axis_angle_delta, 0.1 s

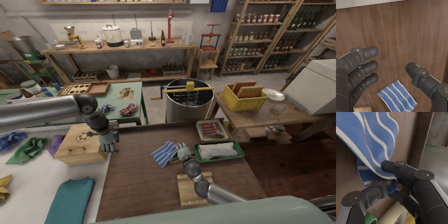R 478 -124 63, 82 10 -57, 54 22 81, 0, tips 0 -5 144, 23 -6 144, 0 10 150, -23 -2 144. L 466 258 186, 0 0 -100, 98 -18 0, 40, tips 0 30 145, 23 -28 147, 0 -28 147, -23 -28 147. Base. Camera 134 -8 779, 68 -8 -73, -11 -99 0

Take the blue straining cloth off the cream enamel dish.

right position: -0.2 -0.3 -0.5; rotation: 0.06 1.00 0.01 1.3; thumb: 0.0 1.0 -0.5; index: 0.0 0.0 0.0; middle: 0.0 -1.5 -0.6; ring: 0.0 0.0 0.0
left position: 0.0 0.0 0.0; gripper: 4.0; thumb: 0.0 0.0 0.0; index: 0.0 0.0 0.0; middle: 0.0 0.0 0.0; ring: 0.0 0.0 0.0
base: 0.0 0.0 0.0
